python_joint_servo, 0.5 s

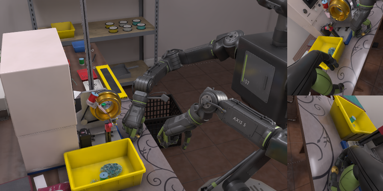R joints 52 46 -61 99 64 -58 0, 511 -159 -3, -1 -2 -100, 70 71 -2, 9, tips 18 30 106, 18 63 108, 6 44 68, -10 40 60, -21 39 55. L joints 88 47 -85 119 68 -65 41, 459 91 142, -1 0 -100, -81 58 0, 42, tips 15 -19 125, 24 -76 126, 6 -76 126, -10 -40 66, -21 -39 60. Torso joints 314. Camera 826 804 811, -29 -81 -52, -94 34 0
right.servo_j([0.911, 0.803, -1.068, 1.723, 1.125, -1.005, 0.002])
right.gripper.move(0.009)
right.move_thumb(0.018, 0.030, 0.106)
right.move_index(0.018, 0.063, 0.108)
right.move_middle(0.006, 0.044, 0.068)
right.move_ring(-0.010, 0.040, 0.060)
right.move_little(-0.021, 0.039, 0.055)
left.servo_j([1.538, 0.813, -1.475, 2.068, 1.185, -1.132, 0.713])
left.gripper.move(0.042)
left.move_thumb(0.015, -0.019, 0.125)
left.move_index(0.024, -0.076, 0.126)
left.move_middle(0.006, -0.076, 0.126)
left.move_ring(-0.010, -0.040, 0.066)
left.move_little(-0.021, -0.039, 0.060)
torso.move(0.314)

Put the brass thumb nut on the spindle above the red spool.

right.servo_j([0.924, 0.807, -1.062, 1.734, 1.134, -1.024, 0.008])
right.gripper.move(0.000)
right.move_thumb(0.017, 0.032, 0.105)
right.move_index(0.019, 0.058, 0.106)
right.move_middle(0.006, 0.045, 0.064)
right.move_ring(-0.010, 0.042, 0.058)
right.move_little(-0.021, 0.040, 0.053)
left.servo_j([1.538, 0.813, -1.475, 2.069, 1.185, -1.133, 0.713])
left.move_thumb(0.015, -0.018, 0.125)
left.move_ring(-0.010, -0.040, 0.065)
